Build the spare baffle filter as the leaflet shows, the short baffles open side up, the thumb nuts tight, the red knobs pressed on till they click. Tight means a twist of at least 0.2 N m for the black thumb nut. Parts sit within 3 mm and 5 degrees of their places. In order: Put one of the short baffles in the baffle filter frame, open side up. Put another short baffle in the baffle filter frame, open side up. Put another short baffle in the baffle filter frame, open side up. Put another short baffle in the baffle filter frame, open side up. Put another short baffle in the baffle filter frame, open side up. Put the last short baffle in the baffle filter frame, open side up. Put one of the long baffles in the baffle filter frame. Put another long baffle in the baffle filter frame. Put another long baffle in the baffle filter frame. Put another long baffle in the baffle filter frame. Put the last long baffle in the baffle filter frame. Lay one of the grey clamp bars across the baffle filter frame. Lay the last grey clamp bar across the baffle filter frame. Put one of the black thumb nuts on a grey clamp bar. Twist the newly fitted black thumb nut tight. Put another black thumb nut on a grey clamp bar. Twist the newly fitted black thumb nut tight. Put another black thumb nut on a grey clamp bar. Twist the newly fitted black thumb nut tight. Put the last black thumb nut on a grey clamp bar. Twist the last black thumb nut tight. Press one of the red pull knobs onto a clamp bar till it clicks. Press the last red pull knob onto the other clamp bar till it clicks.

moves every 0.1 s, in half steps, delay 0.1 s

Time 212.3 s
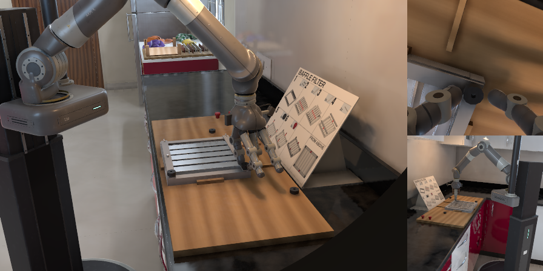C521 R525624531502600497563496422031t500472676i530625657m500526678r470625657e449491550

R499498499501390501500
R499500499500392500500
R500500500500392500500
R500500500501394501500
R499502499501396501500
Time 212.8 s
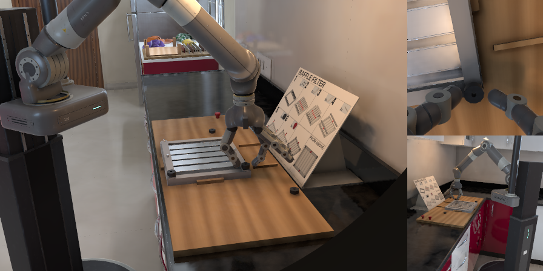C521 R525623531504600500600496507031t500472676i530625657m500526678r470625657e447491540

R499502499500396500500
R500500500500398500500
R501498501500398500500
R500500500501398501500
R500500500501396501500
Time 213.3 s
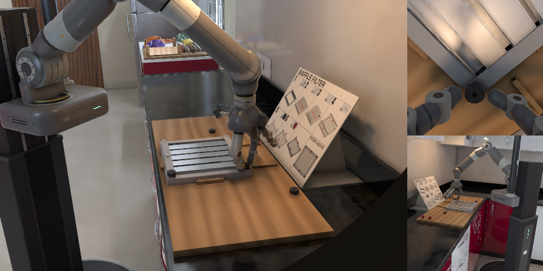C521 R525623532502600503548497588031t500472676i530625657m500526678r470625657e445494528

R500500500500400500500
R500500500500412500500
R500500500500432500500t500506500m500496501
R499502499500462500500
R499502501500486500500m500495500
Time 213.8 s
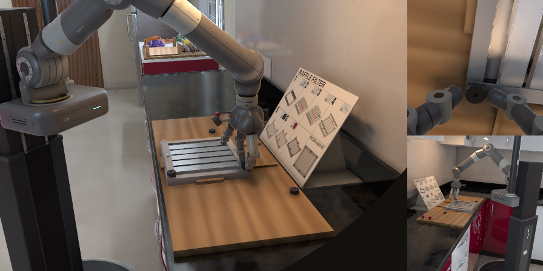C521 R525623531499600503470497595027t500474676i530625657m500525678r470625657e445498521

Rt500506500m500494500
Rt500503499m500496499
Rt500508497i500497502m500488496r500496504
R500500500t500514494i500494505m500480491r500493506
R500500500500514500500t500516493i500493506m500476489r500493506
R500498500500548500500i500492506m500477491r500492506
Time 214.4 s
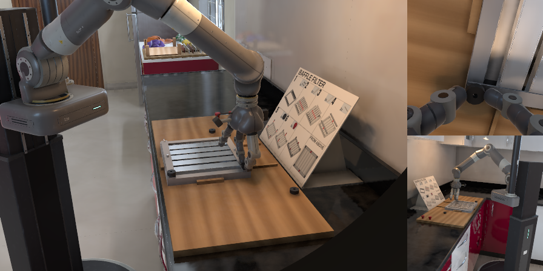C521 R525624531499600503469497595019t500478676i530621660m500520678r470620661e445498520

R500498500500580500500t500516494i500492506m500477491r500492506
R500498500500596500500t500515494i500492506r500492506
R500498500500602500500i500492505r500492505
R500498500500604500500i500492505r500492505
R500498500500604500500i500492505r500493504
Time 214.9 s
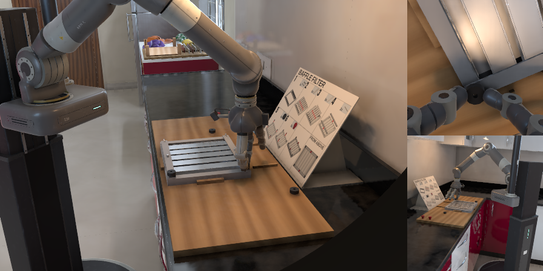C521 R525624531501600503539497592018t500479675i530610668m500520678r470610669e445495526

R500498500499604499500i500492505r500492504
R503498500499602499500i500492504
R501498499500604500500i500495502r500494503
R501498499500608500500i500497501r500494503
R501498499500608500500i500496501
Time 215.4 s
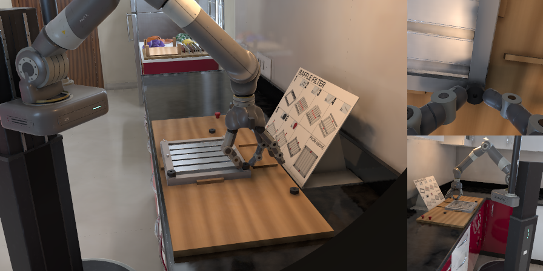C521 R525624531503600500600497505018t500478675i530598675m500520678r470599674e447491539

R501498499499608499500
R501498499499610499500
R501498499500612500500
R501498499500612500500
R501500499500614500500e511508538
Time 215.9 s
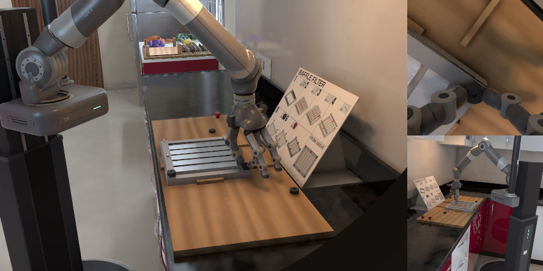C521 R525623531501600498553497415017t500478675i530594676m500519678r470595676e450492552

R501500499499614499500
R499502499500614500500t500513496i500501500m500485494r500500499
R499504499499614501500t500508498i500505498m500493498r500504498
R499508501500614503500t500501500i500508497m500496498r500508496
R499508501500614500500t500500501i500508496m500495498r500509496
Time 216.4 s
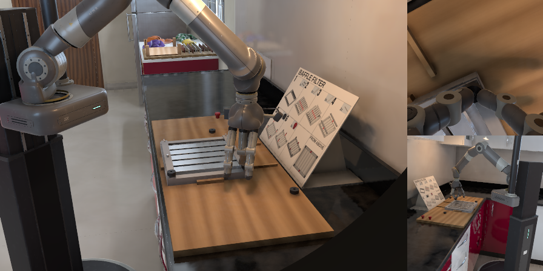C521 R525622531498600497449497414003t500487673i530597675m500513676r470597675e452495563

R499508501500612500500t500501500i500506497m500493497
R499508501499604501500m500492497
R500508503500592503500t500502499i500501500m500490496
R500508503501566501500t500501500i500502499m500492497r500502499
R501508504500534500500t500494501i500509494m500500499r500510494
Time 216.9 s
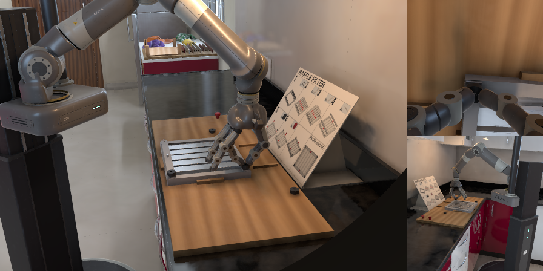C521 R525622531497600500401497487004t500487673i530604672m500514676r470604672e454499571

Rt500487503i500516489m500508501r500516489
Rt500485503i500516489m500511502r500518486
R499508501501500501500t500485503i500513490m500512502r500512490
Rt500492501m500510502
Rt500497501m500505501
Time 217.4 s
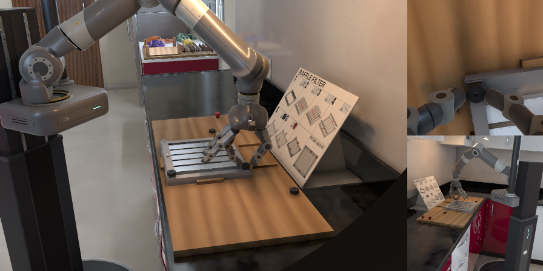C521 R525623532497600500400497503026t500474675i530622659m500524678r470622659e455500572

R499500501i500501499m500501500
Rm500498500
R499500501
hold
hold
hold
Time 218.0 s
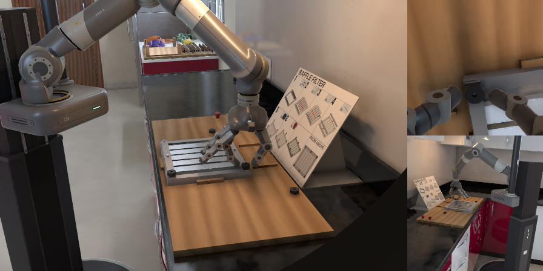C521 R525623532497600500400497503032t500471676i530625657m500526678r470624657e455500572

R500500500500464500500
R500500500500426500500
R500500500500406500500
R500500500500398500500
R499500501500394500500
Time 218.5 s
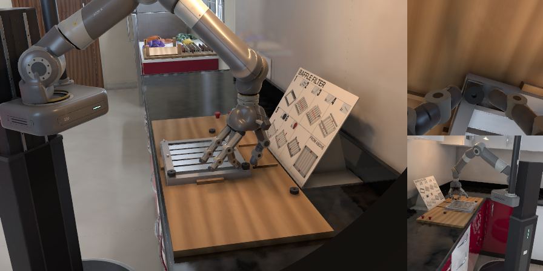C521 R525623532497600498420497440032t500471676i530625657m500526678r470624657e454497566

R499500501500394500500
R500500500500394500500
R499500499500394500500
R500500500500394500500
R500498500500394500500
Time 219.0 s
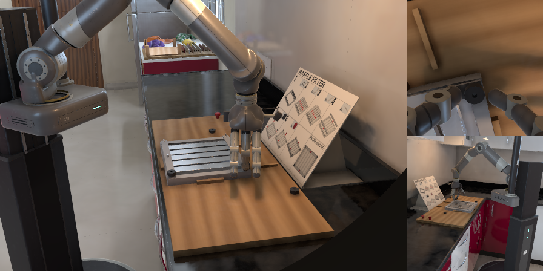C521 R525624532500600496501496400032t500471676i530625657m500526678r470624657e451493558

R499500499500394500500
R499500499501394501500
R500500500501394501500
R500500500500396500500
R500502500500396500500
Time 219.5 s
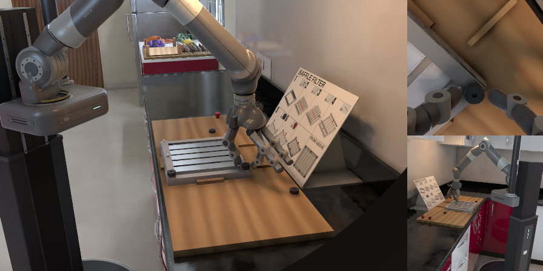C521 R525624532503600498591496458032t500471676i530625657m500526678r470624657e448491544

R500502500500394500500
R499504499501394501500
R499504499501396501500
R500502500500408500500
R500502500500426500500t500505500m500495500
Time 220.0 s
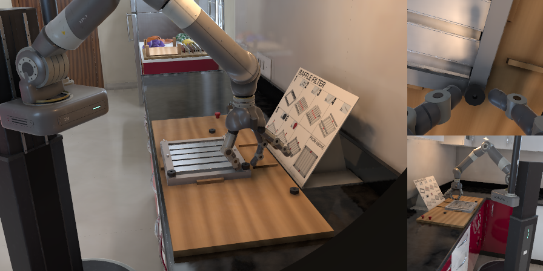C521 R525624532503600501585497553032t500471676i530625657m500526678r470624657e446493532

R500502500500458500500t500506500
Rm500495500
Rt500506500m500495500
Rt500502499m500498499
Rt500510496i500497502m500485494r500497503
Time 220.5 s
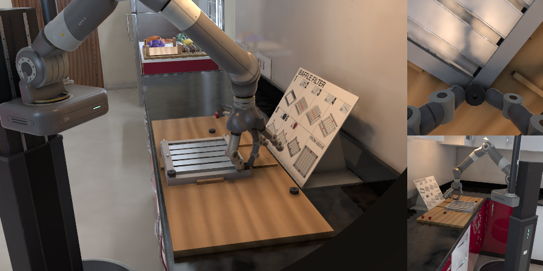C521 R525624532503600502574497567023t500476677i530625657m500522679r470624657e446493530

Rt500518492i500494505m500473487r500493505
Rt500524489i500493506m500465482r500493506
Ri500492506r500492506
Ri500492506m500466484r500492506
Ri500492506r500492506
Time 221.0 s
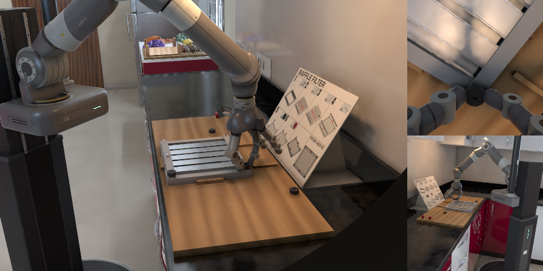C521 R525625532503600502574497567019t500478675i530615665m500520677r470615665e446494530

Ri500492505r500492505
Ri500492505r500492505
R500498500500504500500i500492505r500492505
R500498500500530500500i500492505r500492505
R500498500500560500500i500492504r500492504
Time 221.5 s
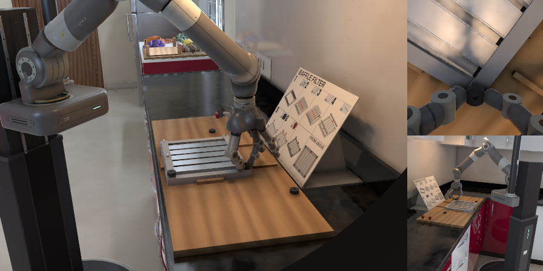C521 R525625532503600502577497564019t500478675i530604672m500520677r470604672e446493530

R500498503500578500500
R500498503500586500500
R497496503500580500500i500496501m500468484r500497501
R500498500500568500500
R500498500500552500500
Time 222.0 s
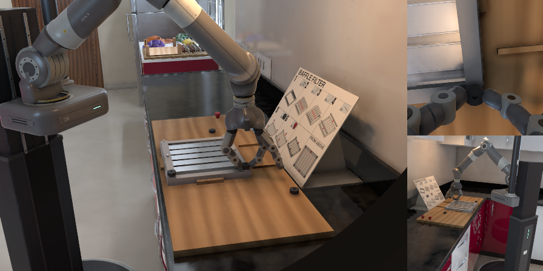C521 R525625532503600500600497492017t500478675i530595676m500519677r470595676e448492540

R500498500500536500500
R500498500500520500500
hold
hold
hold
hold
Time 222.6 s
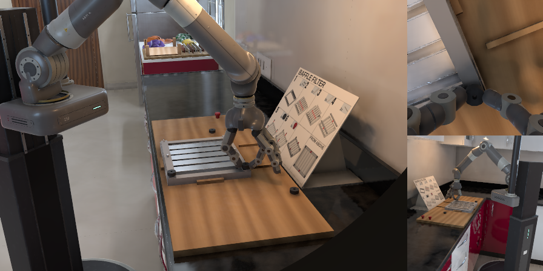C521 R525625532503600499597497476017t500478675i530594676m500519677r470595676e448492542

R501496499
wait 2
R500496500500526500500
R500496503500546500500
R500496503499544499500
R500496503499534499500
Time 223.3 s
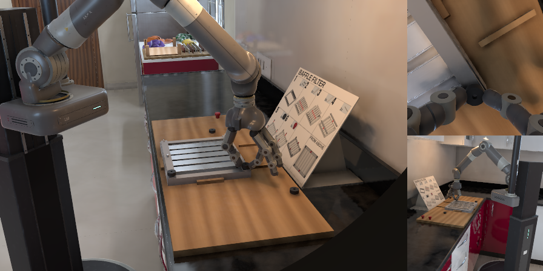C521 R525625532503600498590497456018t500478675i530594676m500519677r470595676e448492544

R499496501500520500500
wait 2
Rt500512496m500482493
Rt500499500m500499500
Rt500498500m500501500
R500498500t500497500m500502500
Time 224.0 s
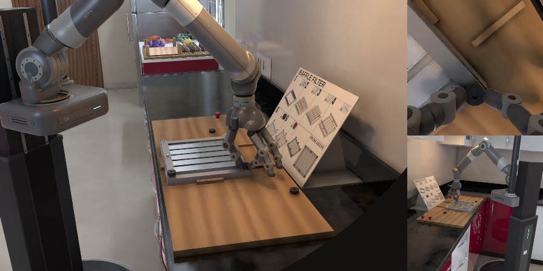C521 R525624532503600498585497447021t500477676i530594676m500521678r470595676e448491546

Rt500497499m500503499
Rt500497500i500502499m500503500r500502499
Ri500504498m500503500r500504498
Ri500516492r500514492
R500494500i500520489m500502500r500520488
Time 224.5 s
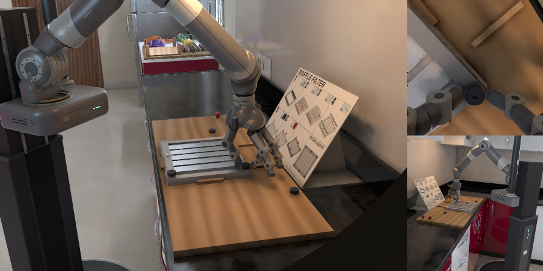C521 R525624532503600498584497446028t500473675i530596675m500525678r470597675e448491546

R500482500t500499500i500516490r500520488
R501466499500498500500i500515489r500515490
R504448496t500499500r500509493
R524446478500488500500t500497500m500502500r500505495
R552460452500472500500i500505497r500504497
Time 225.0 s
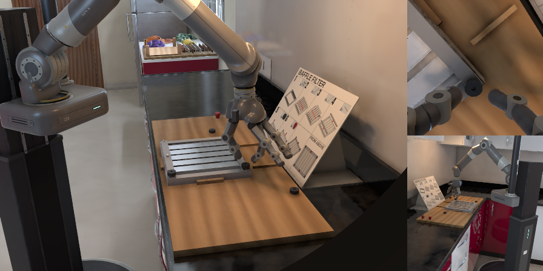C521 R526615531503600498585496448031t500472675i530621660m500526678r470621660e445488545

R574480432501460501500
R584494422501454501500
R582500424500454500500i500501499
R578506428499458499500
R566516441500466497500
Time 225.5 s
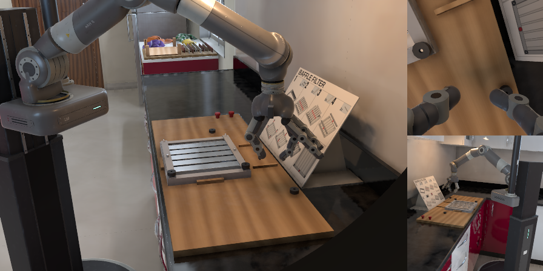C521 R546611512502600500599497484035t500470676i530624657m500528678r470625657e457508533

R549526455500474497500
R531526471499484499500
R515522490499492499500
R506516497
hold
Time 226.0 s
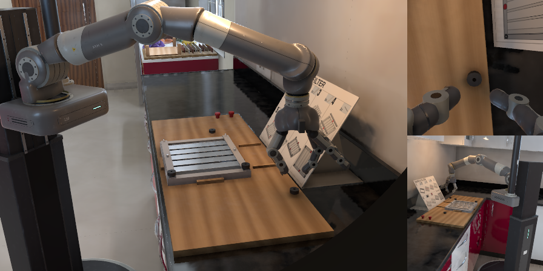C521 R556617504503600500600497502035t500470676i530624657m500528678r470625657e462522529

hold
hold
hold
hold
R500512500
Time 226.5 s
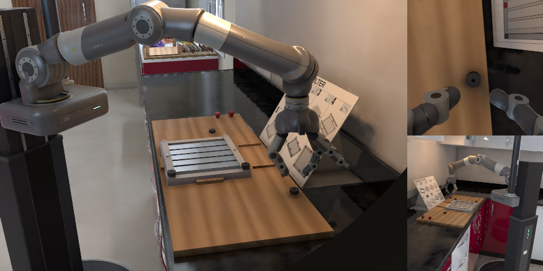C521 R556618504503600500600497502035t500470676i530624657m500528678r470625657e462522529

R500526500
R499538499
R499542499
R499538499
R500530500
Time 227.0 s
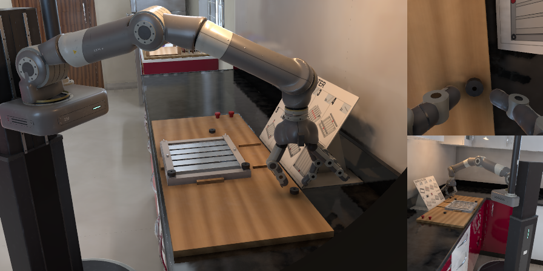C521 R556626504503600500600497502035t500470676i530624657m500528678r470625657e463526528

R500518500
R500510500
hold
R500502500
Rt500503500m500496500
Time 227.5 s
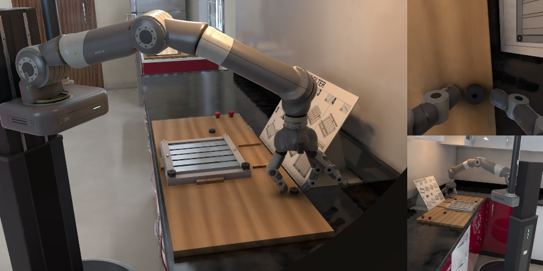C521 R556630503503600500600497502035t500470676i530624657m500528678r470625657e464528528

Rt500504500m500495500
hold
Rt500504500m500495500
Rt500504500m500495500
Rt500504500m500495500
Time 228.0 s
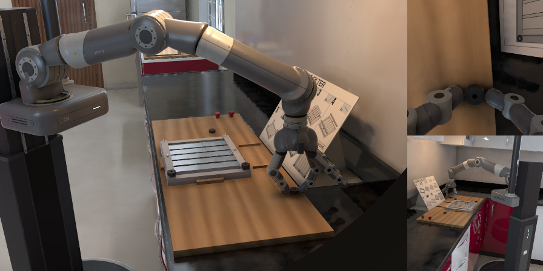C521 R556630504503600500600497502025t500474675i530624657m500522678r470625657e464528528

Rt500504500m500495500
Rt500501500m500498499
Rt500503499i500497503m500494498r500498502
Rt500506498i500494505m500489496r500494505
Ri500493506m500489496r500492506
Rt500508498i500492506m500488496r500492506
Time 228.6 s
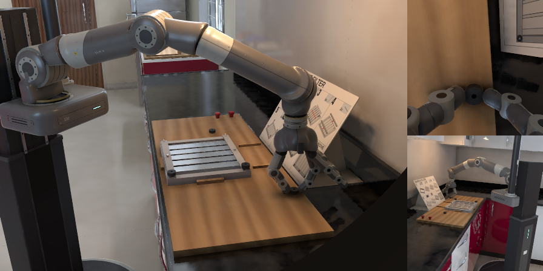C521 R556630504503600500600497502020t500476676i530622659m500519678r470623659e464528528

Ri500492506r500492506
Ri500492506r500492505
Ri500492505r500492505
Ri500492505r500492505
Ri500492505r500492505
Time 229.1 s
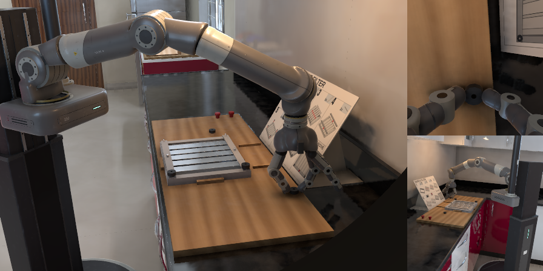C521 R556630504503600500600497502019t500476676i530609669m500519678r470608669e464528528

R500502500i500492505r500492505
Ri500492504r500491504
Ri500493503r500493503
hold
Rt500508497i500496502r500498501
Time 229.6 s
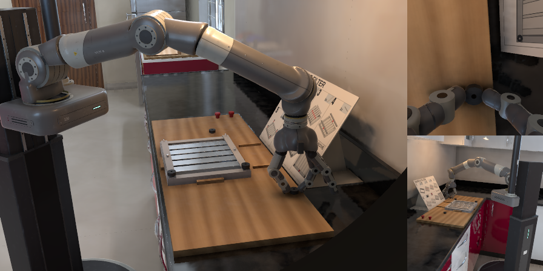C521 R556630504503600500600497502019t500476676i530597675m500519678r470596675e464528528

hold
R500496500
R500486500
R494472497
R483456497500498500500
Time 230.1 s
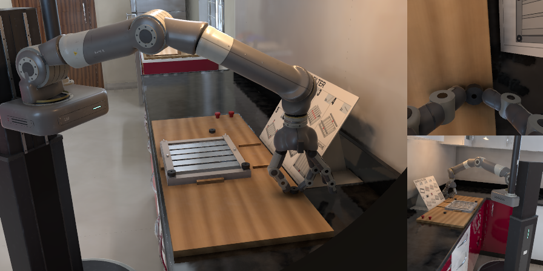C521 R556629504503600500600497502019t500477676i530594676m500519678r470595676e463526528

R462448494500494500500
R435450490500492500500
R417454497501482501500
R408460520501464501500
R415468551501444501500e436412497
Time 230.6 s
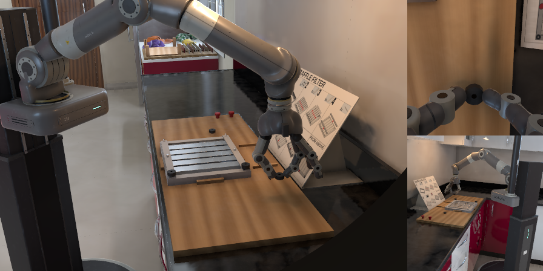C521 R543617502504600500599496510019t500477676i530594677m500519678r470595676e454506526

R433478583500430503500e448432508
R452486604500422503500
R468494614500418503500
R475496615500418503500
R479498616501418501500
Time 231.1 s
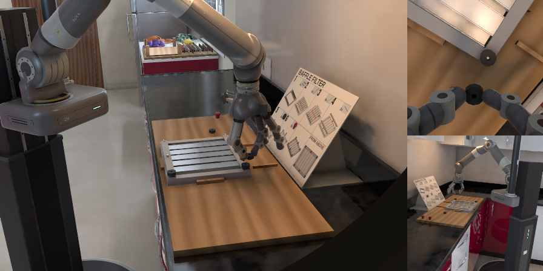C521 R526611525503600502572496569019t500477676i530594677m500519678r470595676e441489529

R481498615501420501500
R481498615501420501500
R479498616500420500500
R479498616500420500500
R481498615501420501500
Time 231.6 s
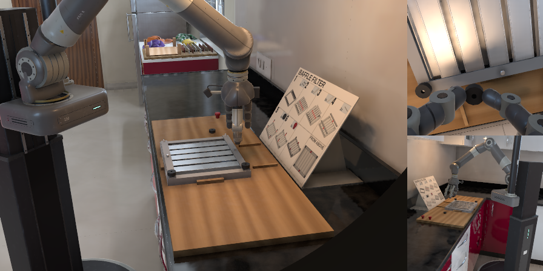C521 R519611560500600503494497600019t500477676i530594677m500519678r470595676e441485537

R482498613501422501500
R482498611500424500500
R482498605500428500500
R485500591500438500500
R488502572501450501500
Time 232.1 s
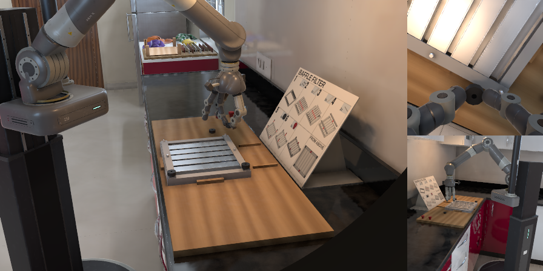C521 R514610590497600502429497570019t500477676i530594677m500519678r470595676e446488545

R491504550503466500500
R493508527501482499500
R496508513500492500500
hold
R501502499
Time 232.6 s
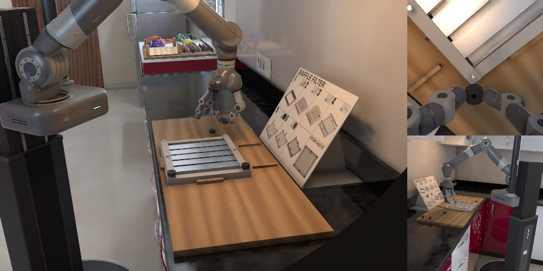C521 R512612600497600502415496552019t500477676i530594677m500519678r470595676e448490548

R500500497
hold
hold
R500514497
R500530497
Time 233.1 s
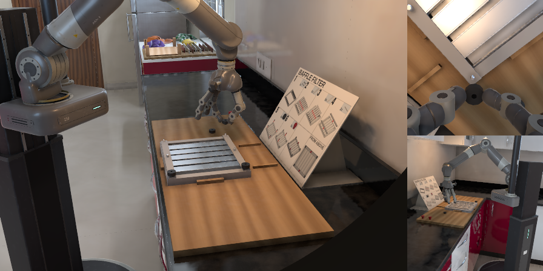C521 R512612600497600502415496552019t500477676i530594677m500519678r470595676e448490548

R500538497
R500534500
R499526499
R500518500
R499512501
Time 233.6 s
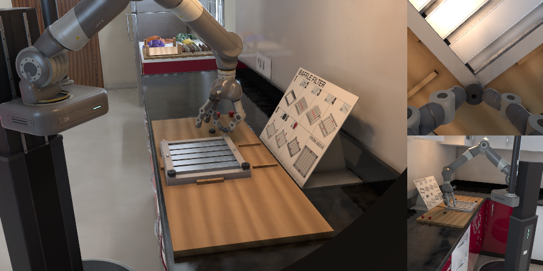C521 R512620599497600502415496552019t500477676i530594677m500519678r470595676e451494548

R499508501
R500506500
R500504500
R500502500
hold
hold
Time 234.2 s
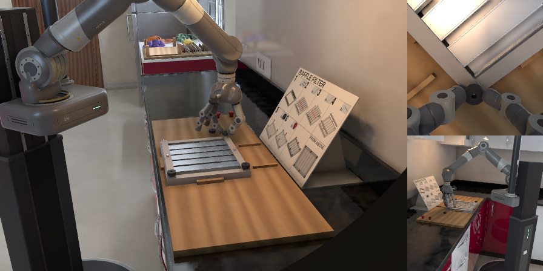C521 R512623599497600502415496552019t500477675i530594677m500519678r470595676e452495548

R500502500500536500500t500510496i500501500m500484494
R500502500500574500500t500511496m500483494
R500502500500592500500
R501502501500600500500i500499500
R501500501500604500500
